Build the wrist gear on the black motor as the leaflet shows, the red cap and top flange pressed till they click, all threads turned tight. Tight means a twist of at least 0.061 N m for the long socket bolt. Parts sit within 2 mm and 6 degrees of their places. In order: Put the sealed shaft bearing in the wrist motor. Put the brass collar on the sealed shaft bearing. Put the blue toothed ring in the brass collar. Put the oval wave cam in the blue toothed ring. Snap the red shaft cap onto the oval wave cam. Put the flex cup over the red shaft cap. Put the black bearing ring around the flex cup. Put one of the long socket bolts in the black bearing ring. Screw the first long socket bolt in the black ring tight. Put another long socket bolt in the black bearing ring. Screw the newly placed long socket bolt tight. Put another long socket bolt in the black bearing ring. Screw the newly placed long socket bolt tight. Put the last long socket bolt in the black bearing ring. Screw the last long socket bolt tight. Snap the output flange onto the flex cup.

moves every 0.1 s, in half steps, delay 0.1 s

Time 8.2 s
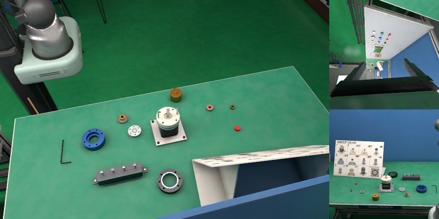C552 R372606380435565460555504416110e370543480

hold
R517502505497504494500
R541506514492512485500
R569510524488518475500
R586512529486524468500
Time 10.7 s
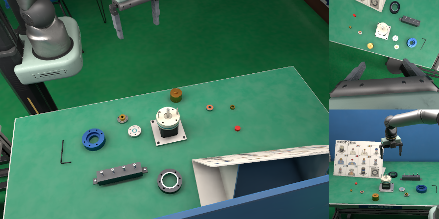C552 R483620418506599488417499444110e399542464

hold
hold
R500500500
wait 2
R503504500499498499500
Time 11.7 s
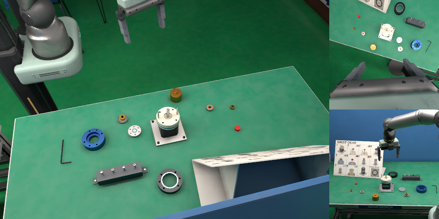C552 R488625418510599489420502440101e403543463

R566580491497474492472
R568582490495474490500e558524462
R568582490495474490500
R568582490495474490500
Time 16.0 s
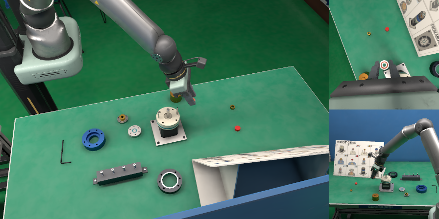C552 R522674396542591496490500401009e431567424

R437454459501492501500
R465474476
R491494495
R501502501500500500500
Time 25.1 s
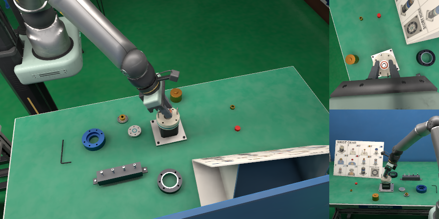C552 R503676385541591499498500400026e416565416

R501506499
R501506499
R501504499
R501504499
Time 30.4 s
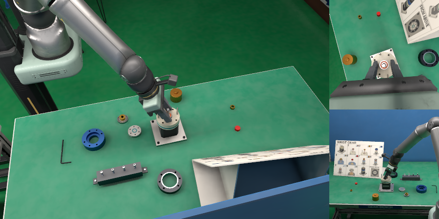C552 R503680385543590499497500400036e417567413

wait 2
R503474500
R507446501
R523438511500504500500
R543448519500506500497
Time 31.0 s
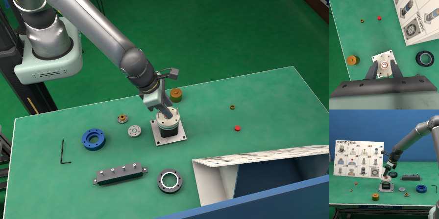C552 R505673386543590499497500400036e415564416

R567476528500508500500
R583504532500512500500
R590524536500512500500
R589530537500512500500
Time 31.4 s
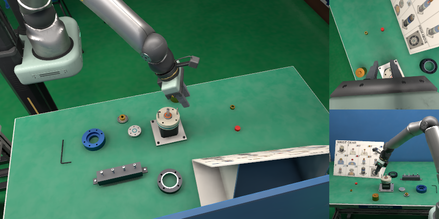C552 R520669392543590496490500401033e425564423

R590532536500514500500
R590532536499514499500
R589532537499512499500
R587530536499512499500
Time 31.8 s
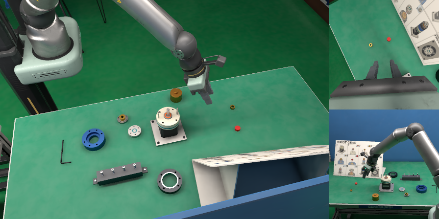C552 R543677401542590491479501402033e447574431

R587532536499512499500
R584534536499512499500
R570540528499510499500
R551548518499508499500
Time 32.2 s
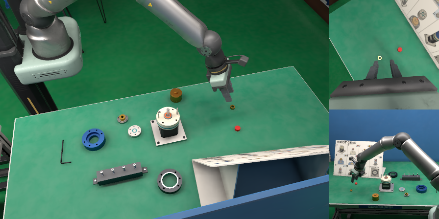C552 R559684408542590488471500404033e459584438

R529548511
R513542504
R504524501
R500508500
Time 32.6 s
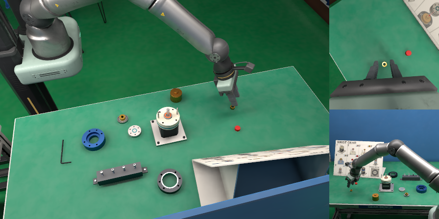C552 R565694411541590486468500405033e467595441

hold
hold
hold
hold
R500520500
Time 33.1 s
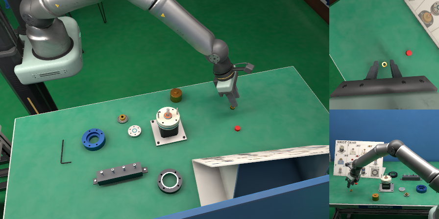C552 R565694411542590486468500405033e466594441

R497540500
R497544500501502501500
R500532500
R500520500
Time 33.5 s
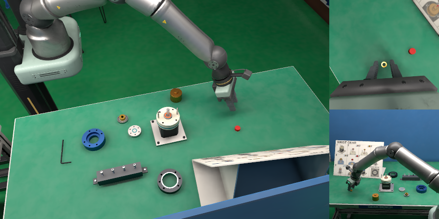C552 R565701411541590486468500405033e468598441

hold
hold
hold
R500500500500500500467
hold
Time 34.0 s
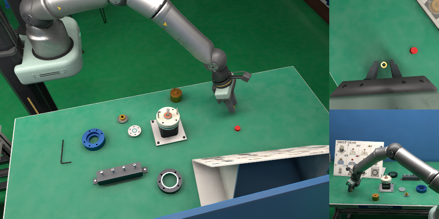C552 R565703411541590486468500405033e469600441

hold
hold
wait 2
R497472500
R490442496
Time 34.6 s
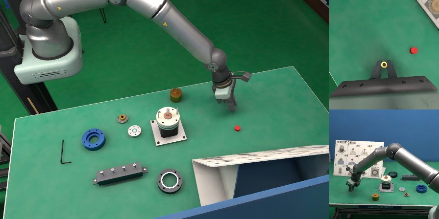C552 R565703411541590486468500405017e469600441

R470430488
R451434479
R433444472501502499500
R417454466
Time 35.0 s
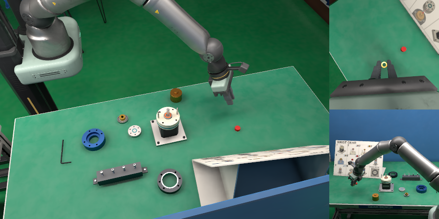C552 R558689408541590486468500405017e462587440

R410460462
R408462463500502503500
R410462464
R411460463500502500500
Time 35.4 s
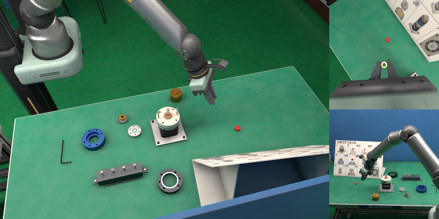C552 R539680400541590486466500406017e447573435

R410460462
R411462463501502501500
R416464464
R421468467500502500500e432470488
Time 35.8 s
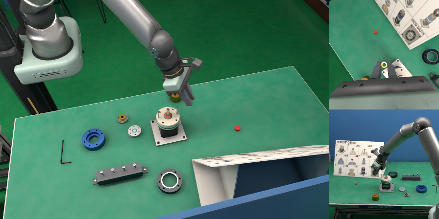C552 R519671391541590485465501406017e431562432

R438480475500502500500
R458496483
R477512489
R489522495
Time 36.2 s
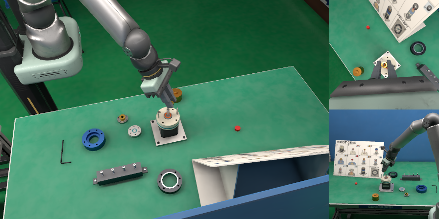C552 R505666386541590485464500407017e420557430

R497518497
hold
hold
R500500500
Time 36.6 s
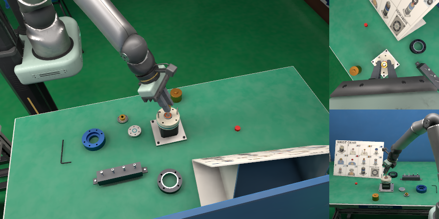C552 R503670385541590485464500407017e420558429

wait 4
R499502501
hold
R499504501
R500506500
R500508500
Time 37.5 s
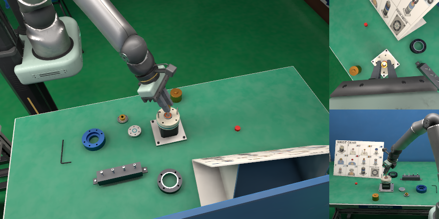C552 R503670385541590485464500407017e420558429

R500510500
R500512500
R500512500
R500512500
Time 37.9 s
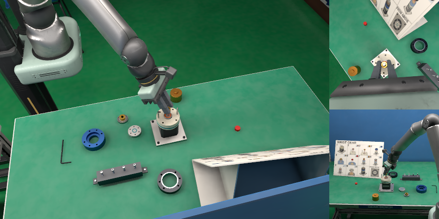C552 R503673385541590485464501407017e421559428

R500510500
R499510501
R499512501
R500512500
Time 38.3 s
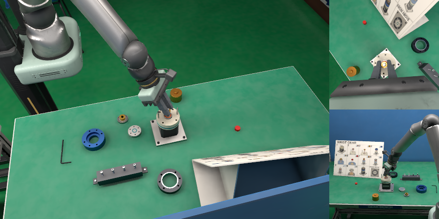C552 R503675385541590484464500407017e422560427

R500512500500500503500
R500510500
R500512500
R500512500
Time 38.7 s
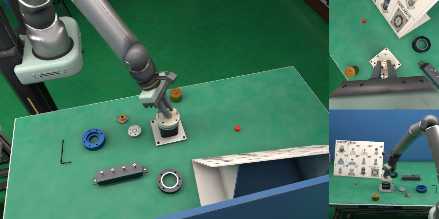C552 R503678385540590484464500407017e424561426

R500508500
hold
hold
R500500500500500500510
hold
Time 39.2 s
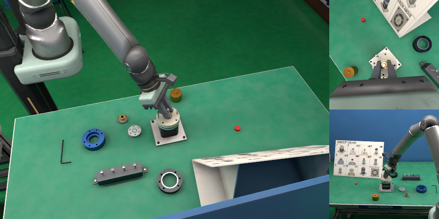C552 R503679385540590484464500407017e424562426

hold
R500500500
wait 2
R497470500500502500500
R493438499501506501500
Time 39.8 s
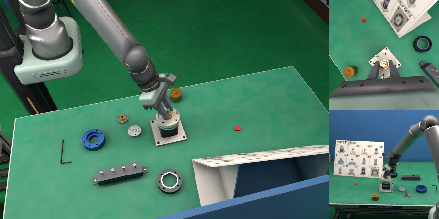C552 R503678385540590484463500407027e424562426

R473426497506516503500
R450436492509532505500
R426470488512546508500
R412508488513556510540
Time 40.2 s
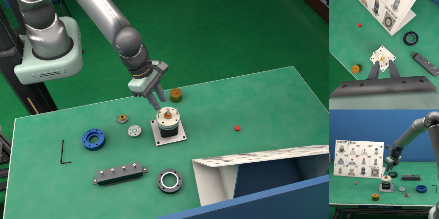C552 R495664384534592482447503415027e418554434

R405538484512562508540
R403550486509564508540
R403554486506564508526
R403556486502562507500
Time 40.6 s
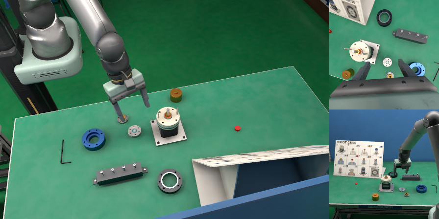C552 R474672381519596477414505450093e418552440

R402556487500562506500
R403554486497564506500
R405552484496564504500
R410550487493560504500
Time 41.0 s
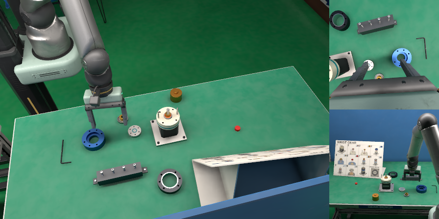C552 R452685377502596471400501496093e426555442

R426540488492546503500
R449526493493532502500
R473514497497518500500
hold
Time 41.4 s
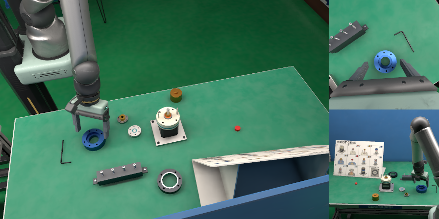C552 R437692375491594468404501528093e435560441

R500500500
hold
hold
R500514500
R500528500
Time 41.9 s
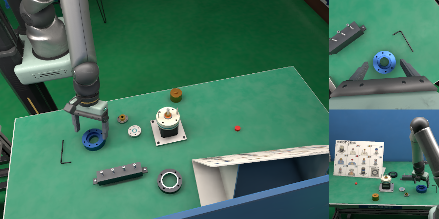C552 R437693375491594468404501529093e435560441

R501532499
R501530501500500503500
R500528500
R500524500
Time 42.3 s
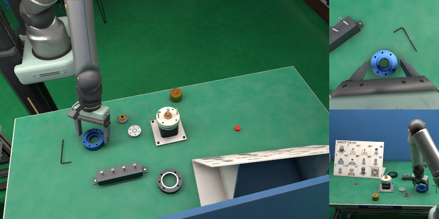C552 R437700375490594468404499529093e439565438

R500514500
hold
hold
R500500500
R500500500500498500460
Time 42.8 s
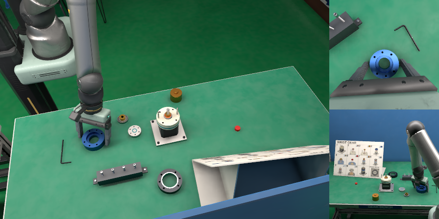C552 R437702375490594468404499529093e441567436

R500500500500498500460
R500500500500500500460
R500500500500500500490
R500500500500500500490
R500500500500500500490
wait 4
R503474500501498499500
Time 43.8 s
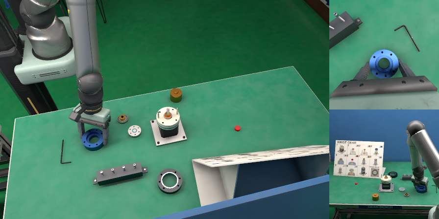C552 R437702375490594468404499528078e441567436

R508450500503494500500
R518446501504484501500
R531452505506474503500
R534460505506470503500
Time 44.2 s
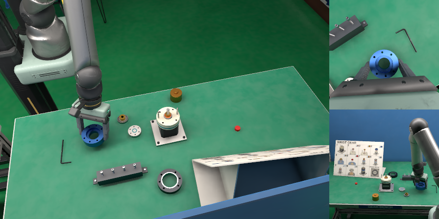C552 R440695376492595470402498522078e436562439

R537470507507468501500e466482495
R538476506507466501500e466486490
R540474505507466501500e470488491
R538474506507466501500e473490491
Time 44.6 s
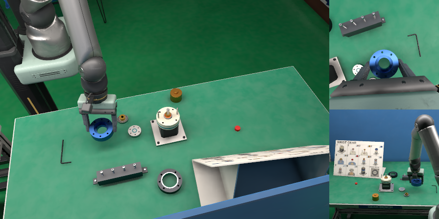C552 R448688377497596474400496497078e429557439

R538474506507466501500e474492492
R538474506506466500500
R538474506504466498500
R538474506504466498500
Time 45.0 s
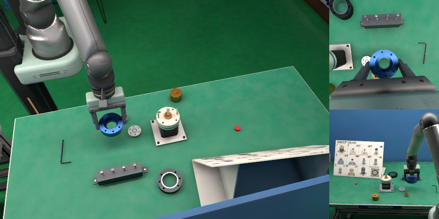C552 R456683378502598479405496470078e423555437

R538474506504466498500
R538474506504466498500
R538474506503466497500
R538474506503464497500
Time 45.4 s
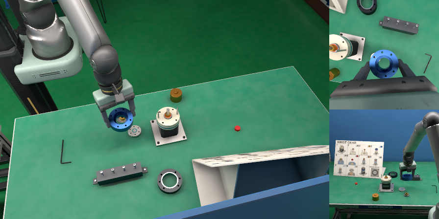C552 R465678380508598484416498446078e419554436

R537474507503466497500
R538474506501466496500
R538474506500466497500
R537474505500466497500
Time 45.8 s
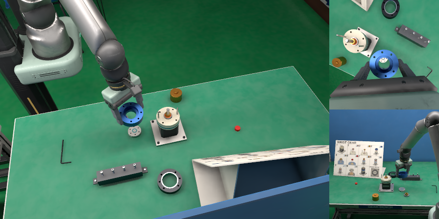C552 R474673381514598489434501425078e417554434

R538474506501466496500
R538474506500466494500
R538474506500466494500
R537474507498466493500
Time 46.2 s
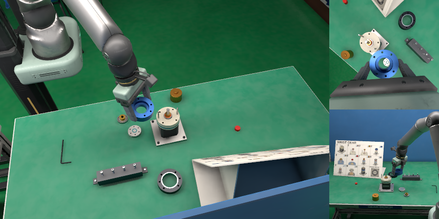C552 R482668382519598494456503410078e416555431

R536474506498466493500
R538474506498466493500
R538474506498466493500
R538478506497466492500
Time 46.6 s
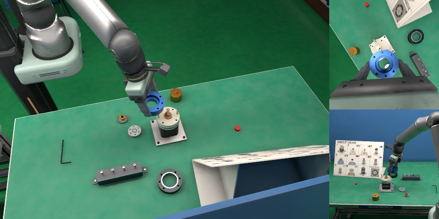C552 R491663384525597499482503402078e415556428

R537486505497468492500e496514475
R537508505497468492500
R533526506495470490500
R523538505496480493500
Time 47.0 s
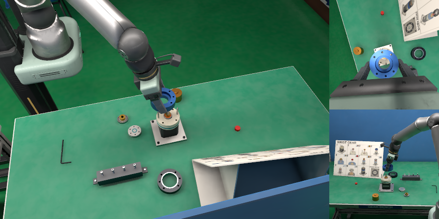C552 R499661385530595504508502400078e415559423

R509538503
R501522501501498499500
hold
R499496499500500500500
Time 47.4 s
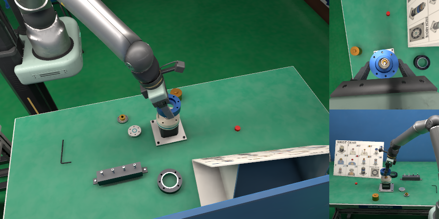C552 R503669386533594506517500402078e417563418

hold
hold
R497496500
hold
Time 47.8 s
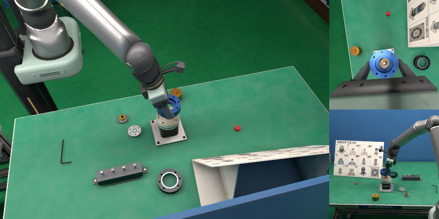C552 R503669386533594506517500402078e417563418

hold
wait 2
R499498499499500499500
hold
R497500500
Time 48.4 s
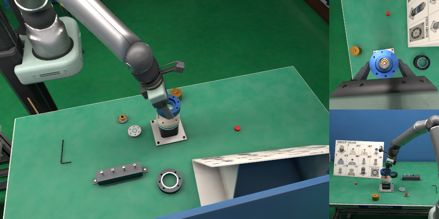C552 R503669386533594505517499402078e417563418

R497502500
R499506499
R500508500
R500508500
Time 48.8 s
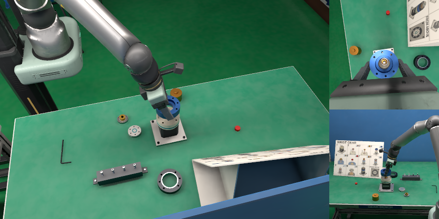C552 R502671385533594505517499402078e417564418

R500506500
R499506501
R499508501
R500508500
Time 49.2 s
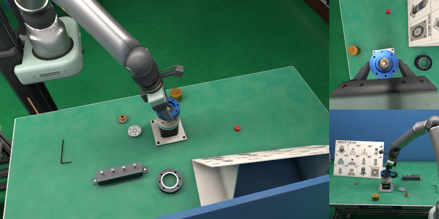C552 R502673386533594505517499402078e418565417

R500506500
R500506500
R500508500
R499508501
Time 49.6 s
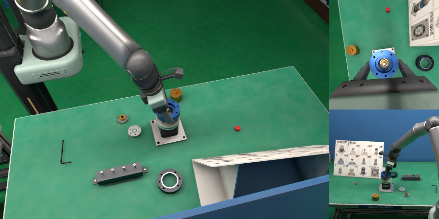C552 R502676385533594505517499402078e419566416

R499508501
R500506500
R500506500
R500506500
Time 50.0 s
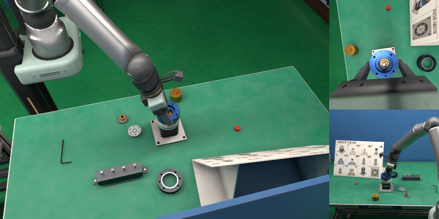C552 R502678386533594505517499402078e420567415

hold
hold
R500502500500500500510
R500502500501500499509
